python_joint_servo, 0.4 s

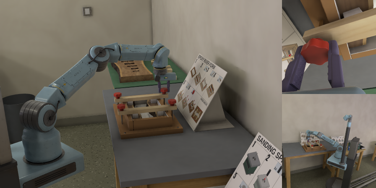R joints -18 65 -54 50 -102 -99 140, 741 -5 114, 0 0 -100, -75 66 0, 32. Torso joints 500. Base. Camera -559 -1313 693, 63 71 -31, 74 -67 -5
arm.servo_j([-0.308, 1.131, -0.938, 0.872, -1.787, -1.727, 2.452])
arm.gripper.move(0.032)
torso.move(0.500)
base.move(0.000, 0.000, 0.000)

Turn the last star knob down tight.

arm.servo_j([-0.305, 1.140, -0.944, 0.855, -1.773, -1.738, 2.719])
arm.gripper.move(0.001)
